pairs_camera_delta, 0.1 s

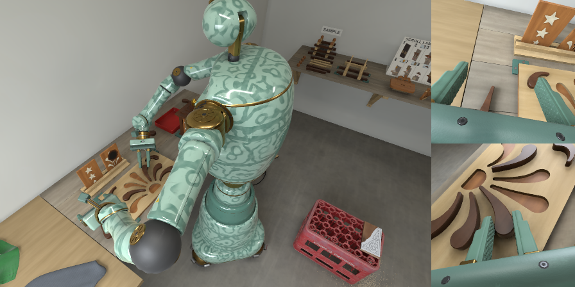R -330 100 1063, 11 98 -19, -99 9 -13, 26. L -427 222 803, -69 5 73, 58 -56 59, 90. Base. Camera 1667, 3 -71 -71

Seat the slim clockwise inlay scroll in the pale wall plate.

R: position x=-1 y=+5 z=+5 rotation rx=+0.1 ry=+0.0 rz=+0.1 grip=-10 | L: position x=+0 y=+0 z=+0 | base forward=+0 left=+0 turn_left=+0.0
